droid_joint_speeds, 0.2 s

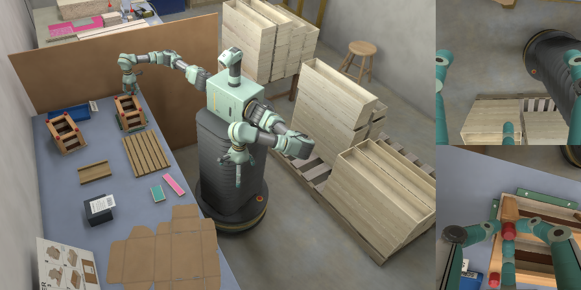R joints 109 101 -98 85 -137 124 67, 258 -688 140, 0 0 -100, 59 81 0, 24, tips 0 -20 147, 17 10 146, -17 10 147. L joints 128 65 -98 111 -118 138 -79, 381 353 320, 0 0 -100, 24 -97 0, 142, tips 0 82 147, 71 -41 147, -71 -41 147. Torso joints 307. Base. Camera 1112 952 1444, -50 -49 -72, -70 71 0

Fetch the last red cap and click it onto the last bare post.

[-0.01, -0.01, 0.02, -0.01, -0.02, 0.03, -0.02, 0.97, 0.000, 0.039, -0.020, -0.047, -0.028, -0.024, 0.050, -0.027, -0.029, 0.00, 0.00, 0.00, 0.00, 0.00, 0.00, 0.00, 0.00, 0.000, 0.000, 0.000, 0.000, 0.000, 0.000, 0.000, 0.000, 0.000, 0.000, 0.000, 0.000, 0.00]
